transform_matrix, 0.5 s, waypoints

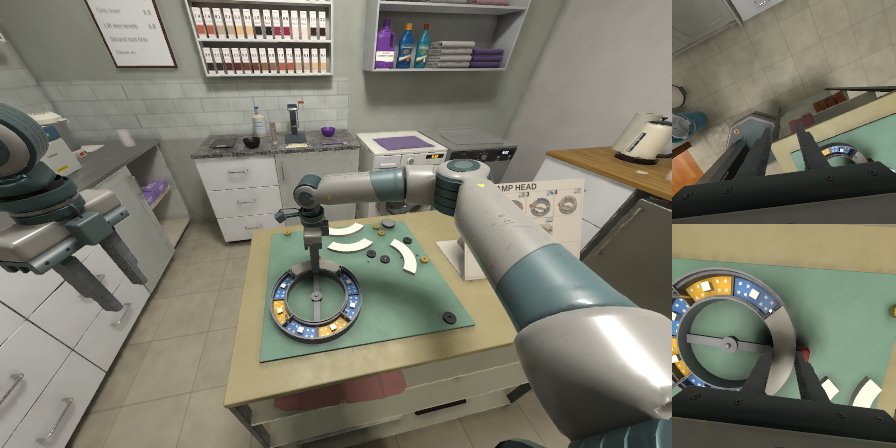R 644 -87 888, 0 0 -100, 99 -17 0, 39. L 472 273 1090, 0 0 -100, 94 -34 0, 44. Base. Camera 140 -21 1419, 78 -21 -60, -26 -97 0
right matrix: 0.172 0.985 0.001 0.644 0.985 -0.172 -0.002 -0.087 -0.002 0.001 -1.000 0.888; gripper: 0.039
left matrix: 0.339 0.941 0.001 0.472 0.941 -0.339 0.000 0.273 0.000 0.001 -1.000 1.090; gripper: 0.044
base: 0.000 0.000 0.000

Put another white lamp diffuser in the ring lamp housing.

right matrix: 0.168 0.986 -0.001 0.647 0.986 -0.168 -0.003 -0.093 -0.004 -0.001 -1.000 0.915; gripper: 0.050
left matrix: 0.339 0.941 0.001 0.472 0.941 -0.339 -0.001 0.273 0.000 0.001 -1.000 1.090
